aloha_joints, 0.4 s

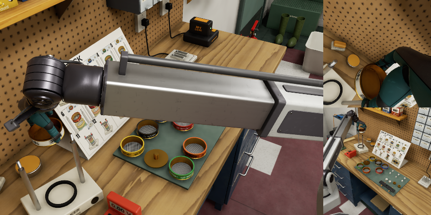R joints -42 102 296 -31 -81 43, 724 485 276, -2 -15 -99, 100 -8 0, 72, tips 15 4 122, 24 91 122, 6 91 123, -8 29 64, -17 31 56. Torso joints 700. Base. Camera 179 751 794, 46 -62 -64, -80 -60 0
[-0.730, 1.775, 0.296, -0.549, -1.413, 0.749, 0.78, 0.015, 0.004, 0.122, 0.024, 0.091, 0.122, 0.006, 0.091, 0.123, -0.008, 0.029, 0.064, -0.017, 0.031, 0.056, 0.700, 0.000, 0.000, 0.000]

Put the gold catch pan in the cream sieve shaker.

[-0.753, 1.660, 0.288, -0.557, -1.311, 0.810, 0.62, 0.016, 0.024, 0.120, 0.023, 0.082, 0.123, 0.006, 0.083, 0.122, -0.008, 0.029, 0.063, -0.016, 0.031, 0.057, 0.700, 0.000, 0.000, 0.000]
